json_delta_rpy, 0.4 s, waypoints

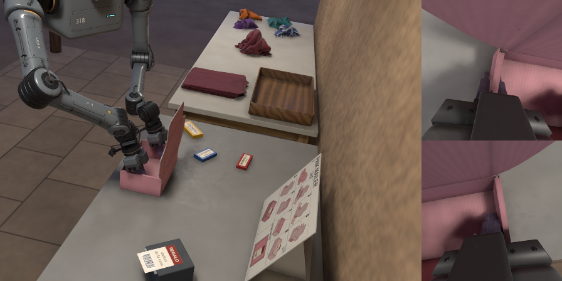R 432 -71 40, 37 13 -92, 46 -88 7, 0. L 350 129 22, 34 16 -92, 46 -89 1, 13. Base. Camera 1333 -995 1013, -48 71 -51, 78 62 12

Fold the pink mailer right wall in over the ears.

{"right": {"position": {"x": -0.5, "y": 0.5, "z": 2.1}, "rotation": {"roll": 0.1, "pitch": 0.0, "yaw": 0.1}, "grip": 0.05}, "left": {"position": {"x": -1.0, "y": 2.9, "z": 0.2}, "rotation": {"roll": 0.3, "pitch": -0.2, "yaw": 0.0}, "grip": 0.32}, "base": {"forward": -0.3, "left": 0.0, "turn_left": 0.0}}
